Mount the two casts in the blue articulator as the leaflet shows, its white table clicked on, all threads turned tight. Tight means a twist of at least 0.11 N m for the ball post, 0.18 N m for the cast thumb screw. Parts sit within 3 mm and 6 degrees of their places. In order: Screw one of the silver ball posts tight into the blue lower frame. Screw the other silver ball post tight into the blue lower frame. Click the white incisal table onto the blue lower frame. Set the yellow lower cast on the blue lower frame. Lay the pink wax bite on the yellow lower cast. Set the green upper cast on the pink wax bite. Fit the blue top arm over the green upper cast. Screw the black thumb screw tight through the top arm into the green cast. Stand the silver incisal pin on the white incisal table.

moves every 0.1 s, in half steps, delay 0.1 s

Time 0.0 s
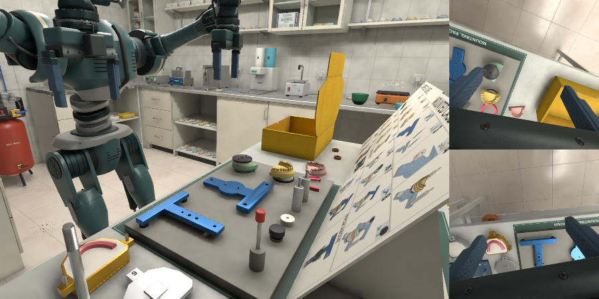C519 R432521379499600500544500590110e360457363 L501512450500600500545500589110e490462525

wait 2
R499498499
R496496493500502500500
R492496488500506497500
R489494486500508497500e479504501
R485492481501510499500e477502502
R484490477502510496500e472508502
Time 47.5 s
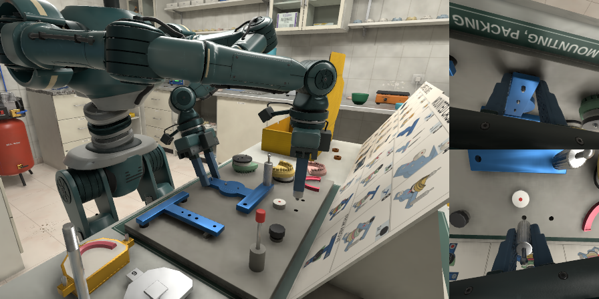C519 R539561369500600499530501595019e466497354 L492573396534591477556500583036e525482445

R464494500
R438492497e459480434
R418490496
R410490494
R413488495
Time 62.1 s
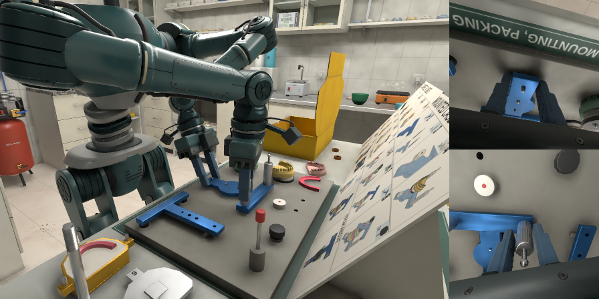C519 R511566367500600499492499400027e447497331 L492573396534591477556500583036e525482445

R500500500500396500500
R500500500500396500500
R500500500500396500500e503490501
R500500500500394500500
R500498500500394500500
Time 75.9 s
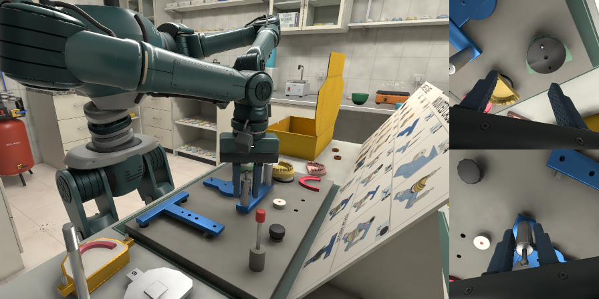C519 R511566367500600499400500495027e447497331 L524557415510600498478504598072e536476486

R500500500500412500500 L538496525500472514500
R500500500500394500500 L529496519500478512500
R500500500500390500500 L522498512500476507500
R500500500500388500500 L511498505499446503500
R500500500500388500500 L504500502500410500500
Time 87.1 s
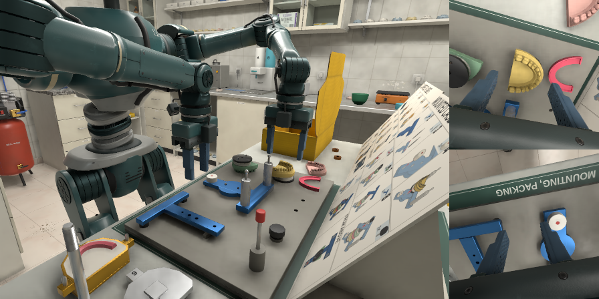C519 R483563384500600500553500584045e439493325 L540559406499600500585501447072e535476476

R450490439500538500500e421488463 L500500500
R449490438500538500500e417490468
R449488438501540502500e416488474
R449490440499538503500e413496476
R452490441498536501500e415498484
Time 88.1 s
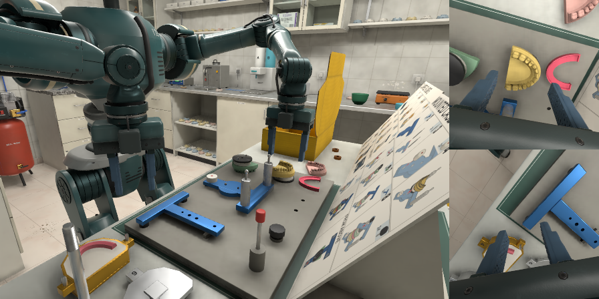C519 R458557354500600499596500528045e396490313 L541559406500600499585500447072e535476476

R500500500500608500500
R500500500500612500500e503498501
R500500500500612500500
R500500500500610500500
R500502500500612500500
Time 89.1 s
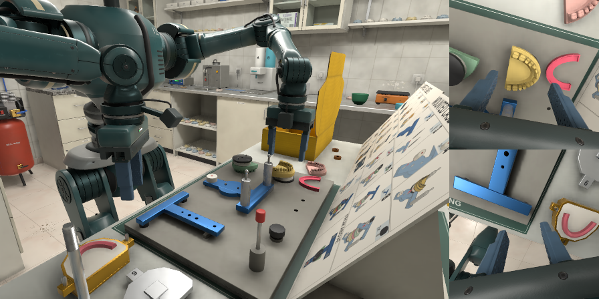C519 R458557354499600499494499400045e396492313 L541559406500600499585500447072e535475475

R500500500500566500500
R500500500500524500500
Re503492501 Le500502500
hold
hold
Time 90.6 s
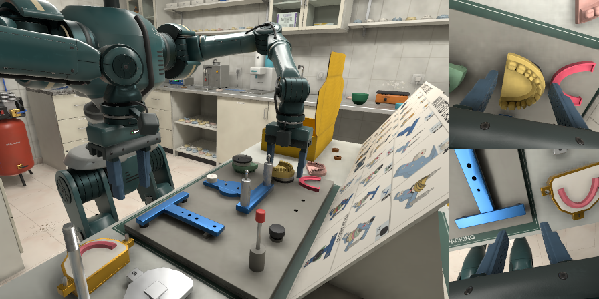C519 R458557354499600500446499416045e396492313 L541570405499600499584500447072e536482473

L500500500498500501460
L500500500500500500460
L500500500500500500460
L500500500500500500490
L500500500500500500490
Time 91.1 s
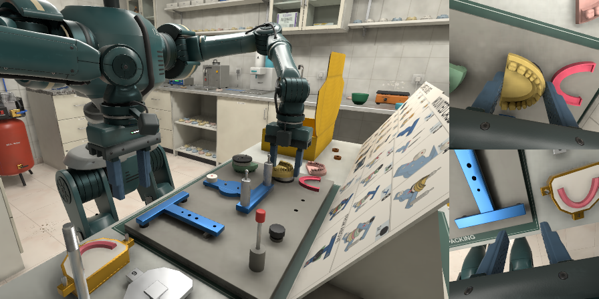C519 R458557354499600500446499416045e396492313 L541570406499600499585500447055e536482473

L500498500500500500490
L500482500
L500464500
L499456498
L499460498
L500476500
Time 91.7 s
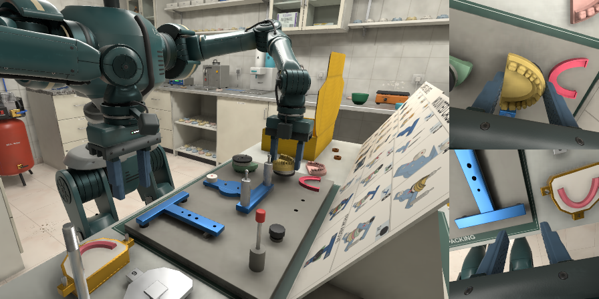C519 R458557354499600500446499416045e396491313 L541564405499600499585500447054e535479475

hold
hold
hold
L502498499500546500500
L502498499500592500500e501504502
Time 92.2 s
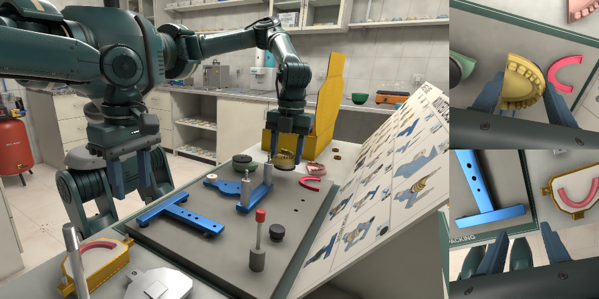C519 R458557354499600500446499416045e396491313 L541561405499600499583500444054e535477475

L500500500500610500500
L500500500499610498500
L501500502499610498500
L500498500499612498500
L498500501500614500500
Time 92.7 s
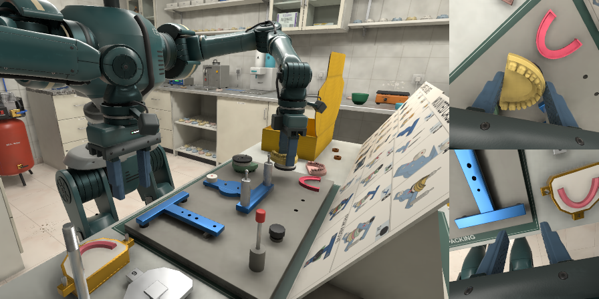C519 R458557354499600500446499416045e396491313 L541561405499600499497499400054e536480477

L500498500500612500500
L500498500500612500500e501506502
L500498500499610498500
L500500500499612498500
L500498500500604500500
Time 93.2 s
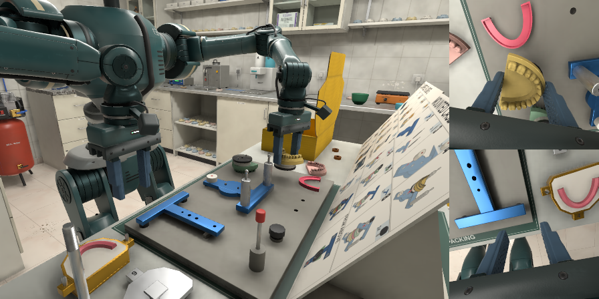C519 R458557354499600500446499416045e396491313 L541561405500600499408499462054e537483478

L489484495500572500500
L478468488500536500500
L462446479500524500500
R500500500 L451432472500526500500e491464479
L443432468500530500500e488460474
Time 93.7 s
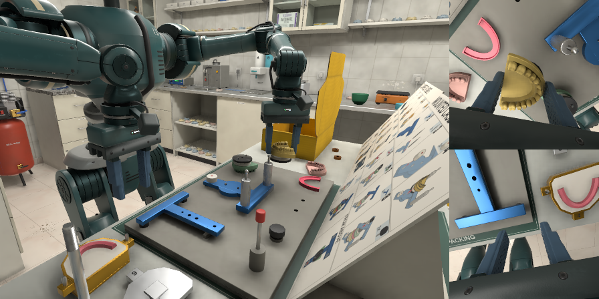C519 R458557354499600500446499416045e396491313 L533551402500600499400500504054e536479476

L438442467500532500500
L436464465500534500500
L438488467500536500500
L438520467500534500500
L438544467500532500500
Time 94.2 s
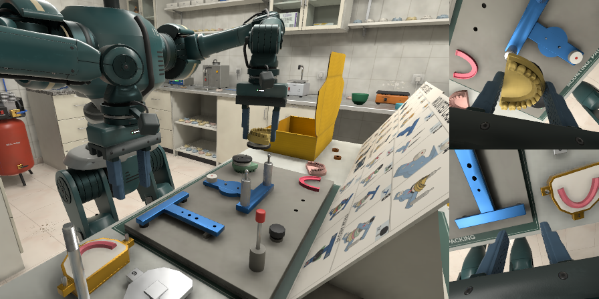C519 R458557354499600500446499416045e396492313 L518544394500600499405500532054e533474468

L444562470500530500500
L451568472500528500500
L464556481500520500500
L475540488500514500500
L488518493
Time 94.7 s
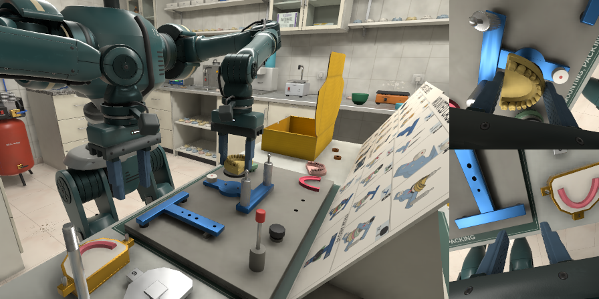C519 R458557354499600500446499416045e396492313 L505560387500600500416500555054e530483455

hold
L500498500
hold
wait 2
L497510499498502501500
L497522499
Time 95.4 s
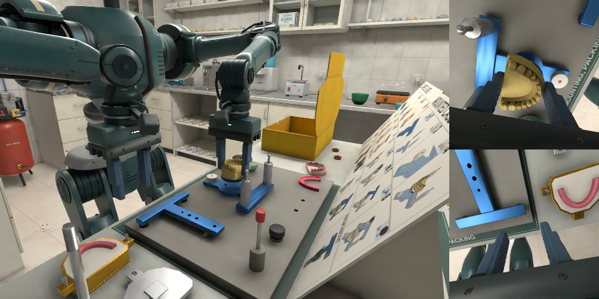C519 R458557354499600500446499416045e396492313 L504561386499600499417500556054e530484454

L498524501
L498520501
L500516500
L500514500
L500508500
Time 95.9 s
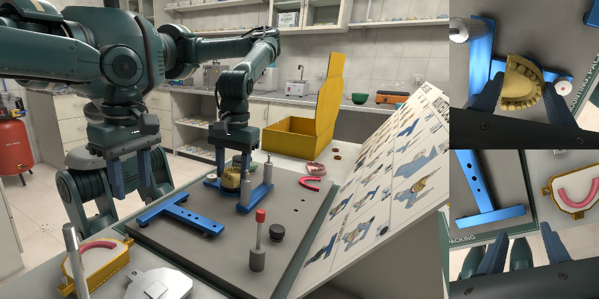C519 R458557354499600500446499416045e396492313 L504567387499600499417500556054e530487454

L500504500
hold
hold
L500504500500500500510
hold
hold
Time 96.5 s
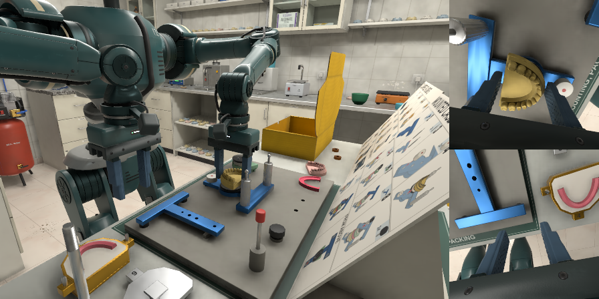C519 R458557354499600500446499416045e396492313 L504567387499600500417500556064e530487453

hold
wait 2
L500478500e499480503
L503456501
L518434505500498500500
L535424510501496502465
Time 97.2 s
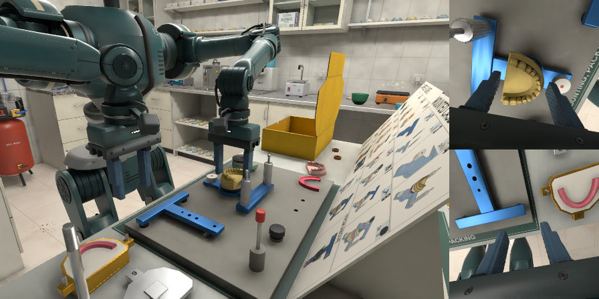C519 R458557354499600500446499416045e396491313 L504563387499600499417500556064e530484454

L559426516500494500500
L578442523500492500500
L592472528500490500500
L600502528500490500500
L598530529502490499500
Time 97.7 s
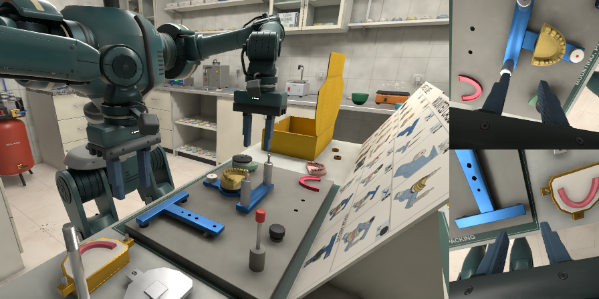C519 R458557354499600500446499416045e396491313 L524547392499600499413500550031e534479467

L595544528502490499500
L589548526500490500500
L583548524500492500500
L563538519500494500500
L544526512499496498500
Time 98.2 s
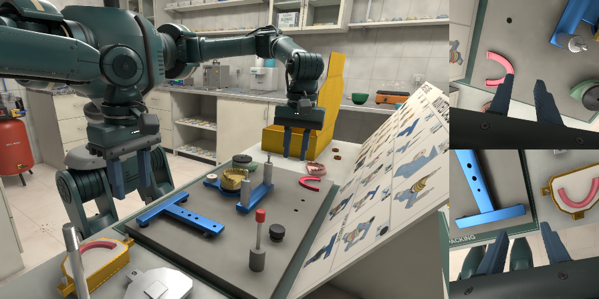C519 R458557354499600500446499416045e396491313 L548559398499600499409499542029e536487472

L523512506
hold
hold
hold
hold
L499516498
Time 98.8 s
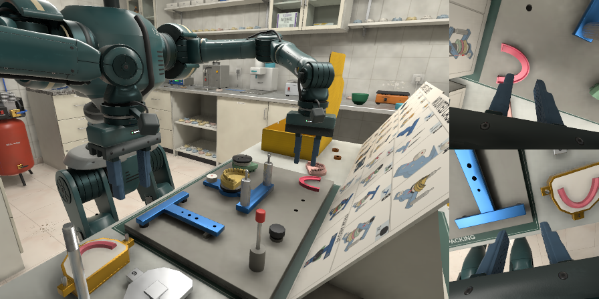C519 R458557354499600500446499416045e396491313 L552561400500600499409500541029e536488472

L499536498
L500548500
L500548500
L500540500e496514491
L498530501
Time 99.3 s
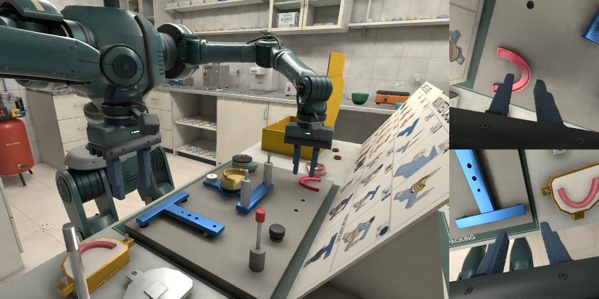C519 R458557354499600500446499416045e396491313 L552570399499600498409500541029e536492471

L500514500500498500500
L500506500
hold
L500500500500500500484
hold
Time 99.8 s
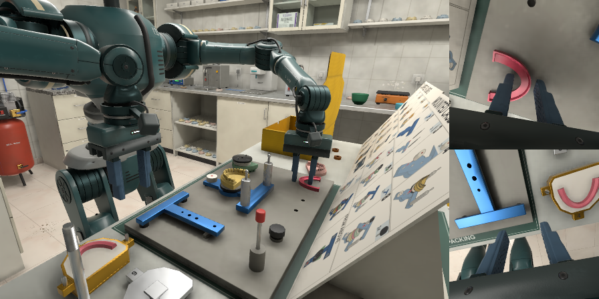C519 R458557354499600500446499416045e396491313 L552574399499600499408500540029e536494469

hold
hold
L500496500
L500482500
L500466500
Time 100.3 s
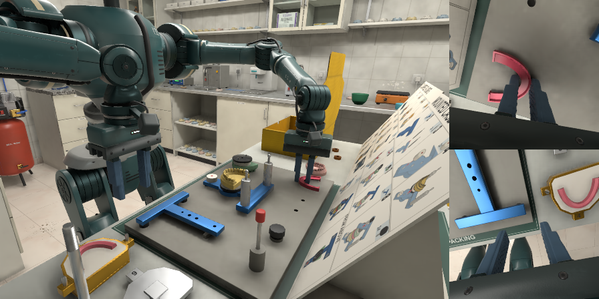C519 R458557354499600500446499416045e396491313 L552572399499600499409500540016e536493470

L500460500
L500462500
L500476500
hold
hold
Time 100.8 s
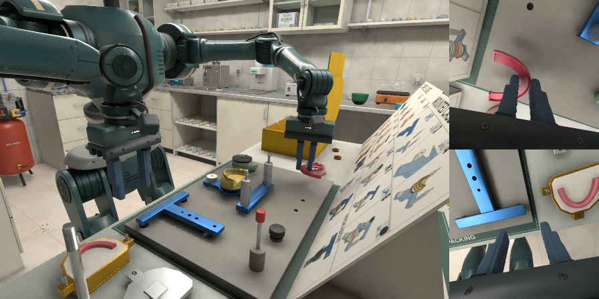C519 R458557354499600500446499416045e396491313 L552565400499600499409500540016e536489471

hold
L485488495500502500500
L471474493500504500500
L453454487500506500500
L439444487500506500500
L428436485500506500500
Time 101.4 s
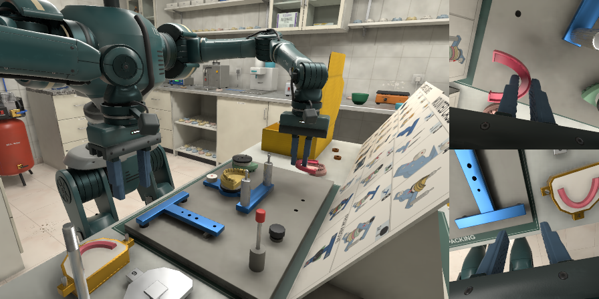C519 R458557354499600500446499416045e396491313 L544558398499600499410500543016e536484471

L424438483501508502500
L415456479501510502500
L407476479500510500500e489476472
L403490480500510500500e486478464
L403502480500510500500
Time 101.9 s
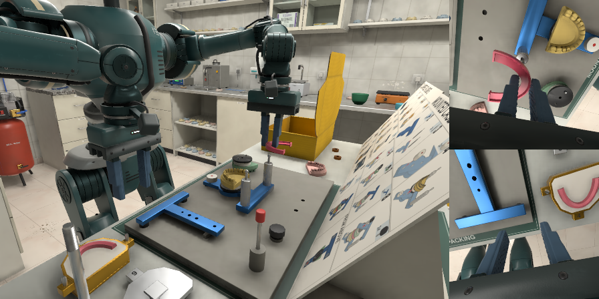C519 R458557354499600500446499416045e396491313 L524547394499600499413500550016e534478468

L410522480501510502500
L426540482501508502500
L446542487
L464530493498502501500
L482516498498502501500
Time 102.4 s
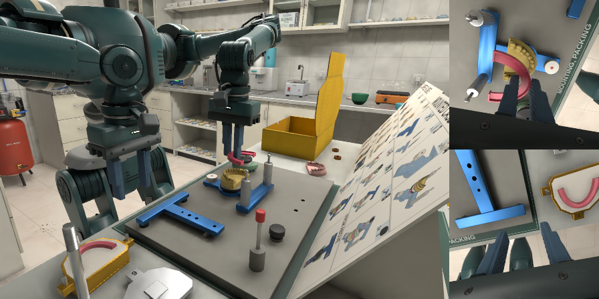C519 R458557354499600500446499416045e396492313 L503553390499600500417499556016e531479457

hold
hold
hold
L502510499
L502520499
L500522500
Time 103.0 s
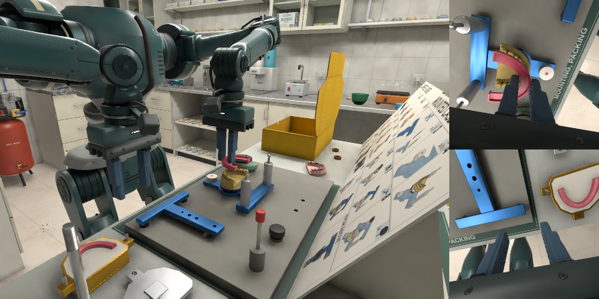C519 R458557354499600500446499416045e396492313 L501557389499600500417499556016e530481456

L500518500
L500516500
L500516500
hold
hold
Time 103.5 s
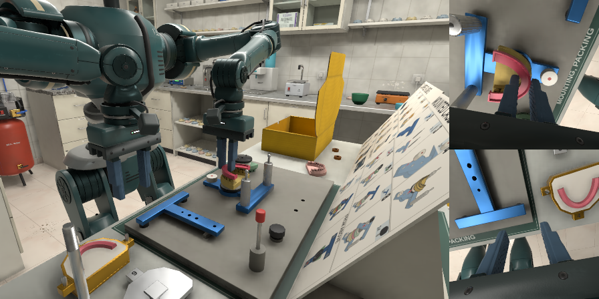C519 R458557354499600500446499416045e396492313 L501561389499600500417499556016e530483455

L500500500499500498500
hold
hold
L500500500500500500509
hold
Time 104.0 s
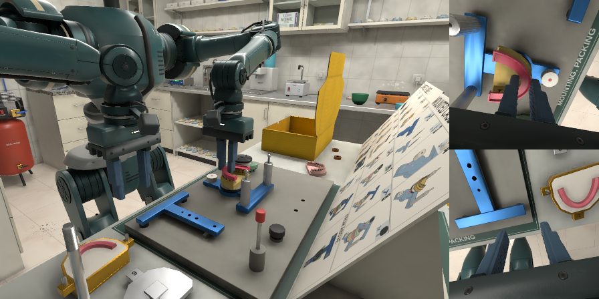C519 R458557354499600500446499416045e396492313 L501561389499600499417500556016e530483455

hold
hold
hold
hold
L501482504
L504468509500494500540
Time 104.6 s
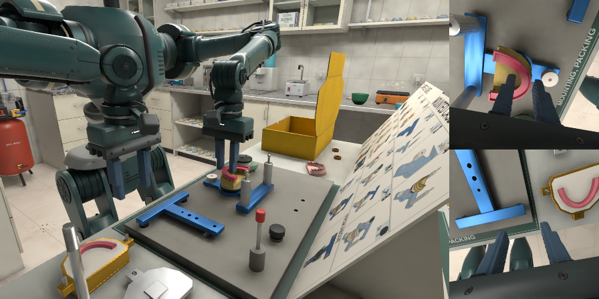C519 R458557354499600500446499416045e396492313 L501561389499600499417500556025e530483455

L507472514500482500540
L508484519501470502540
L507494522501462502538
L511498524500460500500
L510500527502460499500e505486523
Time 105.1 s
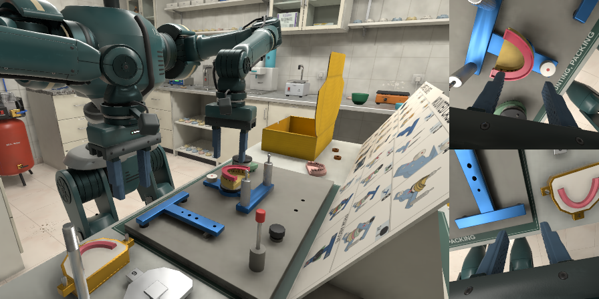C519 R458557354499600500446499416045e396492313 L503556394499600500407499536058e532479460

L511500528500460500500
L511502528500460500500
L513504530500460500500
L513502530500460500500
L513502530500462500500
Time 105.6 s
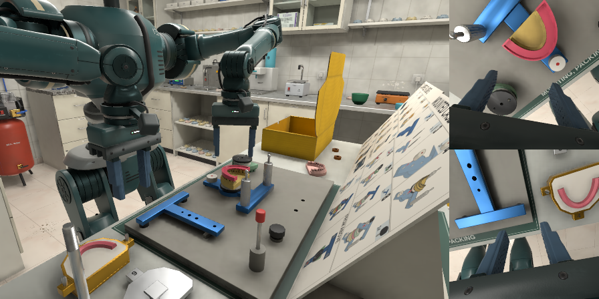C519 R458557354499600500446499416045e396491313 L506556402499600499400499499073e534477467

L513502530500460500500
L511504531501460502500
L511504528503462501500e502492525
L511502528502462499500
L511502528500460500500
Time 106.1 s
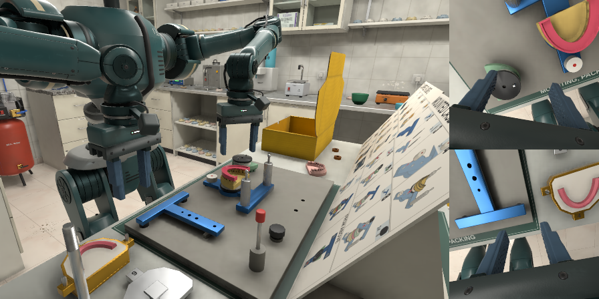C519 R458557354499600500446499416045e396492313 L509557410499600500409499460073e535476477

L511502528500460500500
L511504528500462500500
L510502527500464500500
L509502521500472500500
L505502516500482500500
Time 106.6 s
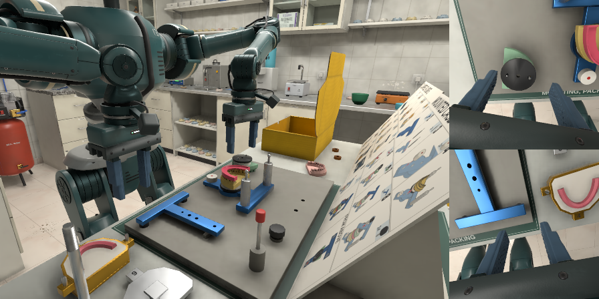C519 R458557354499600500446499416045e396492313 L512558417499600499427499432073e536476484

L503502508500490500500
hold
hold
L500516500
L501536502
